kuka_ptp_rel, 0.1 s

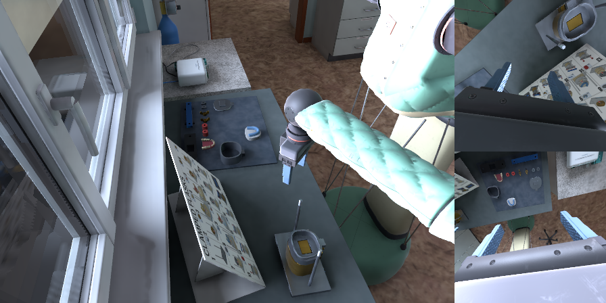R joints 100 60 -68 114 108 -115 59, 633 -333 610, 0 0 -100, 0 -100 0, 110. L joints 73 67 -82 135 79 -89 21, 540 279 240, 0 0 -100, 73 68 0, 72. Torso joints 764. Camera 792 831 882, -9 -72 -69, -99 17 -4

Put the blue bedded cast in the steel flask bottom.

L: PTP_REL {A1 0.70, A2 -1.71, A3 -1.10, A4 -0.08, A5 -0.28, A6 0.07, A7 -2.22}
